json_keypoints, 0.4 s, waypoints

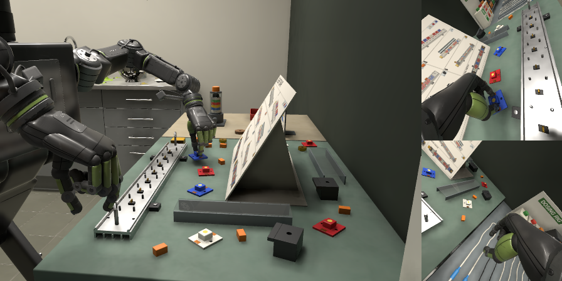R 420 -222 151, 0 -1 -100, 88 47 0, 15, tips 15 26 124, 15 68 125, 6 44 75, -10 40 66, -21 39 60. L 333 376 40, 0 -1 -100, -75 66 -1, 6, tips 15 -32 124, 16 -62 125, 6 -44 67, -10 -40 60, -21 -40 54. Base. Camera 729 -573 368, -33 90 -28, 94 35 0
{"right": {"points": [419.3, -220.9, 271.3, 404.0, -230.0, 151.3, 435.2, -213.4, 151.3], "thumb": [14.7, 25.6, 124.4], "index": [15.1, 68.1, 125.4], "middle": [6.2, 43.7, 74.8], "ring": [-10.3, 39.8, 66.4], "little": [-21.4, 38.6, 59.5]}, "left": {"points": [333.8, 377.1, 160.2, 323.7, 384.4, 40.1, 343.2, 367.0, 40.2], "thumb": [15.1, -31.9, 123.9], "index": [16.5, -62.2, 125.1], "middle": [6.5, -43.9, 67.3], "ring": [-9.7, -40.1, 59.6], "little": [-21.1, -39.6, 53.9]}, "base": [0.0, 0.0, 0.000]}

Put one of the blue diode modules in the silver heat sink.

{"right": {"points": [419.0, -221.1, 271.3, 403.9, -230.1, 151.3, 435.0, -213.7, 151.3], "thumb": [14.9, 25.0, 124.5], "index": [15.3, 68.0, 125.7], "middle": [6.1, 43.8, 74.1], "ring": [-10.4, 39.9, 65.9], "little": [-21.1, 39.1, 58.9]}, "left": {"points": [294.7, 335.9, 200.3, 288.6, 344.0, 80.3, 298.4, 326.6, 80.3], "thumb": [19.1, -63.6, 109.8], "index": [21.1, -31.2, 110.1], "middle": [6.5, -43.9, 63.8], "ring": [-10.1, -41.7, 56.4], "little": [-21.0, -40.3, 52.1]}}
